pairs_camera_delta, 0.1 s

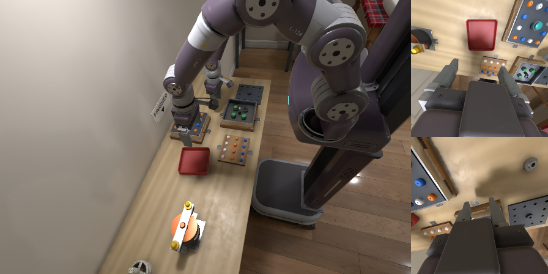R 54 -189 1025, 12 59 80, 41 -77 50, 44. L -46 -19 713, 12 58 80, 27 -80 54, 94. Base. Camera 800, -12 -58 -80

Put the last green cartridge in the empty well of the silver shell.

R: position x=-43 y=-18 z=+29 rotation rx=+0.3 ry=-1.8 rz=-1.9 | L: position x=+0 y=+0 z=+0 rotation rx=+0.0 ry=+0.0 rz=+0.0 | base forward=+0 left=+0 turn_left=+0.0
